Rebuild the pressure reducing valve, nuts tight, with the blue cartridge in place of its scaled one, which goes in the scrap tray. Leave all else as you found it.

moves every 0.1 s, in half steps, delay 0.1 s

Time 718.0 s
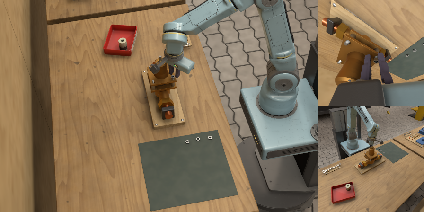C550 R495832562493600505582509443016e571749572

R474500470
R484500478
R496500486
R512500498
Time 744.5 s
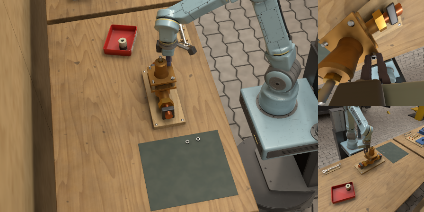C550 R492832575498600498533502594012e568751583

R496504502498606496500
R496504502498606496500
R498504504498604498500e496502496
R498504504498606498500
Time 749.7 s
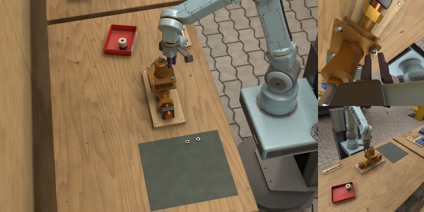C550 R494832572495600493557508582015e572750582

R484500522
R476500524
R470502526
R476502520
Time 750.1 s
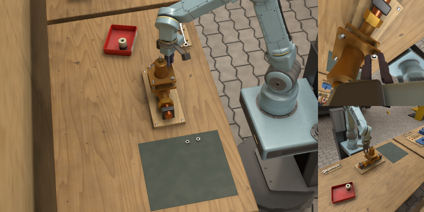C550 R490832576495600493556509582015e568751584

R484502504
R500500486
R516500480
R526498478
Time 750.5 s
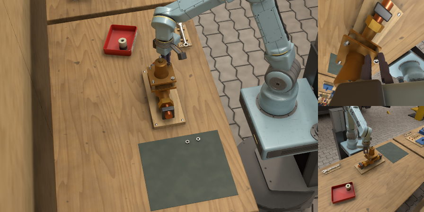C550 R489832576495600493557508582016e567751584

R530500472
R524500482
R514500494
R500500512
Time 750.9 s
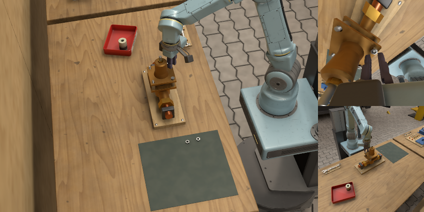C550 R494832572495600493557508582015e571750582

R486500522
R476500522
R468500528
R478500520
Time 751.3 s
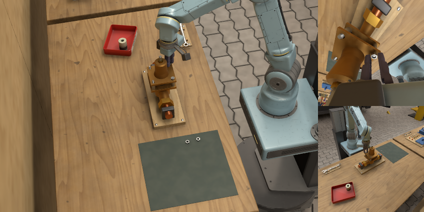C550 R491832575496600493556509582015e569751583

R492502504
R502500494
hold
R500500500
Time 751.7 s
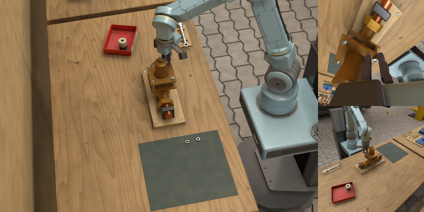C550 R489832576495600493557508582015e567751584

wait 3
R498500496
R498500492
R506500488
R516500484
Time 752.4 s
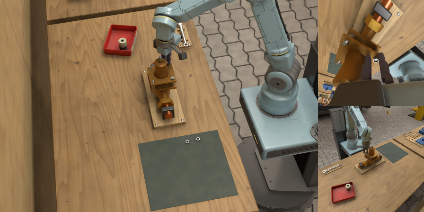C550 R489832576495600493557508582016e567751584

R524500478
R526500478
R520500486
R510500500
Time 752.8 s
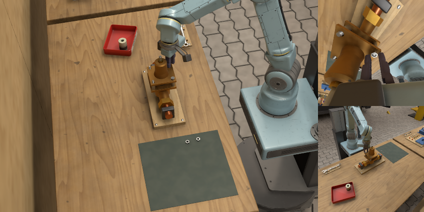C550 R494832572495600493557508582015e571750581

R494500518
R480500524
R472500522
R472502524
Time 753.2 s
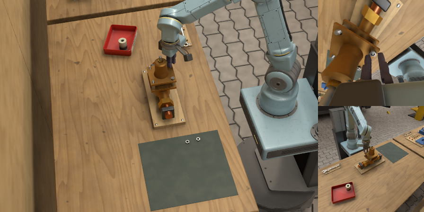C550 R492832575495600493556509582015e568751583

R480502514
R488500498
R506500484
R522500480
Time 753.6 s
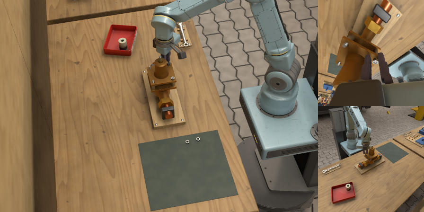C550 R488833576495600493557508582015e567752584

R530500476
R528500476
R520500488
R510500502
